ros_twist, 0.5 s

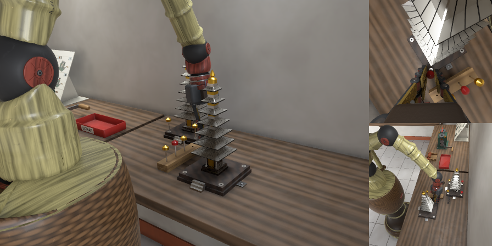R 558 -37 82, -7 -17 -98, -86 51 -3, 20. Base. Camera -257 -604 514, 73 59 -35, 61 -79 -5

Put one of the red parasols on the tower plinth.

twist: {linear: {x: 0.002, y: 0.001, z: -0.006}, angular: {x: 0.00, y: 0.00, z: 0.00}}
gripper: {position: 0.000}
cmd_vel: {linear: {x: 0.000, y: 0.000}, angular: {z: 0.000}}
